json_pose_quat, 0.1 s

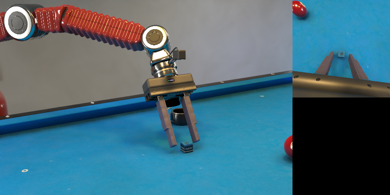R 713 563 787, 53 -4 -84, -8 -100 -1, 52. Camera 1433 123 1105, -88 42 -24, 44 90 -5
{"arm": {"position": [0.713, 0.563, 0.787], "rotation": [0.007, 0.960, -0.038, 0.279], "gripper": 0.052}}

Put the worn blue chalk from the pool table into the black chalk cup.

{"arm": {"rotation": [0.007, 0.959, -0.038, 0.279], "gripper": 0.012}}
